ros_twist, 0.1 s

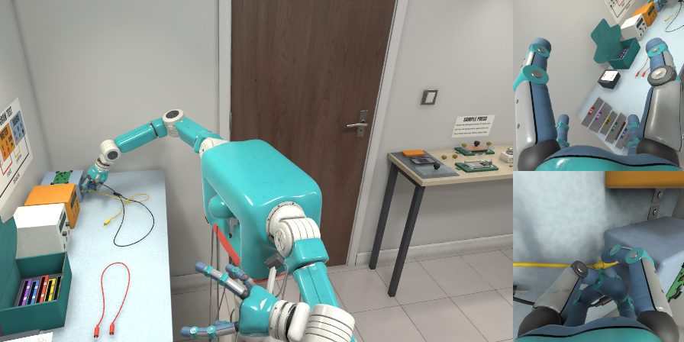R 475 -634 39, 48 -13 -87, 41 -84 35, 0, tips 0 18 95, 13 0 120, 0 13 120, 19 0 72. L 341 472 395, 58 -80 -15, -79 -60 13, 126, tips 0 73 123, 73 0 123, 0 -73 123, -73 0 123. Base. Camera 513 950 914, -41 -78 -46, -89 45 4

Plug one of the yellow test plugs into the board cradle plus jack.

right_twist: {linear: {x: -0.011, y: 0.006, z: -0.001}, angular: {x: 0.00, y: 0.00, z: 0.00}}
right_gripper: {position: 0.000}
right_thumb: {thumb_x: 0.000, thumb_y: 0.000, thumb_z: 0.000}
right_index: {index_x: 0.000, index_y: 0.000, index_z: 0.000}
right_middle: {middle_x: 0.000, middle_y: 0.000, middle_z: 0.000}
right_ring: {ring_x: 0.000, ring_y: 0.000, ring_z: 0.000}
left_twist: {linear: {x: 0.000, y: 0.000, z: 0.000}, angular: {x: 0.00, y: 0.00, z: 0.00}}
left_gripper: {position: 0.126}
left_thumb: {thumb_x: 0.000, thumb_y: 0.000, thumb_z: 0.000}
left_index: {index_x: 0.000, index_y: 0.000, index_z: 0.000}
left_middle: {middle_x: 0.000, middle_y: 0.000, middle_z: 0.000}
left_ring: {ring_x: 0.000, ring_y: 0.000, ring_z: 0.000}
cmd_vel: {linear: {x: 0.000, y: 0.000}, angular: {z: 0.00}}
